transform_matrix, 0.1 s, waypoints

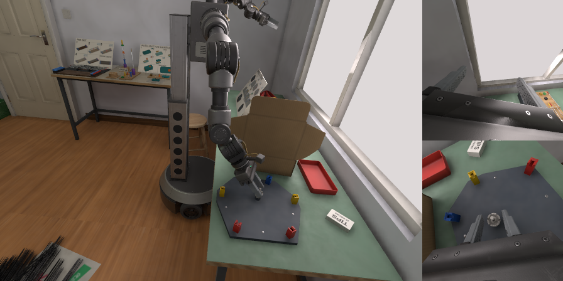R 289 -744 820, 62 -21 -76, -31 -95 0, 41. L 507 349 1338, 93 -17 -34, -25 -95 -21, 110. Base. Camera 67 -1347 1395, 3 85 -52, 100 1 7
right matrix: 0.722 -0.314 0.617 0.289 -0.237 -0.949 -0.206 -0.744 0.650 0.002 -0.760 0.820; gripper: 0.041
left matrix: 0.283 -0.247 0.927 0.507 -0.274 -0.947 -0.169 0.349 0.919 -0.206 -0.336 1.338; gripper: 0.110
base: 0.000 0.000 0.000

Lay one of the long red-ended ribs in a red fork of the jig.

right matrix: 0.722 -0.314 0.617 0.310 -0.245 -0.949 -0.196 -0.753 0.647 -0.010 -0.763 0.867; gripper: 0.018
left matrix: 0.283 -0.247 0.927 0.508 -0.274 -0.947 -0.169 0.349 0.919 -0.206 -0.336 1.339
